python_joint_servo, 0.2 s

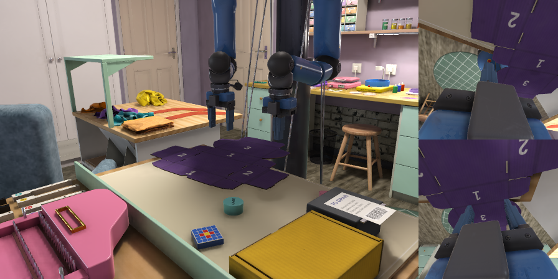R joints -34 -4 109 -1 -104 34, 370 -31 120, 0 0 -100, 0 -100 0, 70. L joints -3 -13 117 0 -103 3, 370 204 119, 0 0 -100, 0 -100 0, 0. Torso joints 763. Base. Camera 1289 713 423, -72 -63 -29, -65 76 -3
right.servo_j([-0.600, -0.072, 1.901, -0.012, -1.814, 0.596])
right.gripper.move(0.070)
left.servo_j([-0.044, -0.233, 2.049, -0.002, -1.796, 0.044])
left.gripper.move(0.000)
torso.move(0.763)
base.move(0.000, 0.000, 0.000)

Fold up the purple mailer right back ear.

right.servo_j([-0.599, -0.070, 1.914, -0.012, -1.831, 0.595])
left.servo_j([-0.042, -0.228, 2.064, -0.002, -1.814, 0.043])
left.gripper.move(0.001)
torso.move(0.737)
